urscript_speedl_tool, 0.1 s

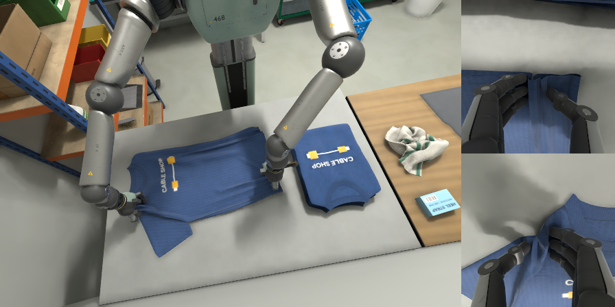R -492 891 174, 0 100 2, -17 -2 98, 31, tips 0 -22 142, 23 27 145, 0 27 146, -23 27 146. L 87 891 292, -1 100 2, 16 2 -99, 30, tips 0 22 143, 23 -28 146, 0 -25 146, -23 -26 146. Base. Camera 1709, -9 90 42, 99 10 0

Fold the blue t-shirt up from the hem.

speedl(in_tool([-0.008, 0.007, -0.001, 0.00, 0.00, 0.00]), a=5) # right
rq_move(231) # right
set_thumb([0.000, 0.017, 0.006]) # right
set_index([0.000, -0.011, 0.001]) # right
set_middle([0.000, -0.014, 0.001]) # right
set_ring([0.000, -0.014, 0.001]) # right
speedl(in_tool([-0.005, -0.003, -0.009, 0.00, 0.00, 0.00]), a=5) # left
rq_move(213) # left
set_thumb([0.000, 0.000, 0.000]) # left
set_index([0.000, 0.000, 0.000]) # left
set_middle([0.000, 0.011, 0.010]) # left
set_ring([0.000, 0.012, 0.010]) # left
set_base([0.000, 0.000, 0.00])
